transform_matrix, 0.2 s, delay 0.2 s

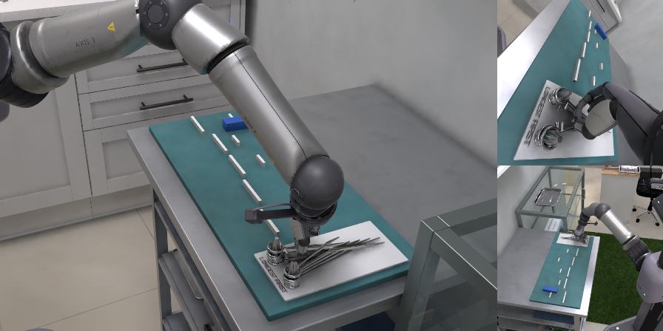R 236 -589 44, -6 -10 -99, 83 55 -11, 0, tips 14 33 89, 16 43 91, 6 38 52, -9 36 47. Base. Camera -393 -914 664, 69 47 -55, 58 -81 3
matrix: -0.558 0.828 -0.059 0.236 0.828 0.551 -0.103 -0.589 -0.053 -0.106 -0.993 0.044; gripper: 0.000; thumb: 0.014 0.033 0.089; index: 0.016 0.043 0.091; middle: 0.006 0.038 0.052; ring: -0.009 0.036 0.047
base: 0.000 0.000 0.000

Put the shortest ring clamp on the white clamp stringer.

matrix: -0.556 0.830 -0.048 0.237 0.829 0.550 -0.100 -0.589 -0.056 -0.095 -0.994 0.041; thumb: 0.014 0.030 0.089; index: 0.016 0.046 0.091
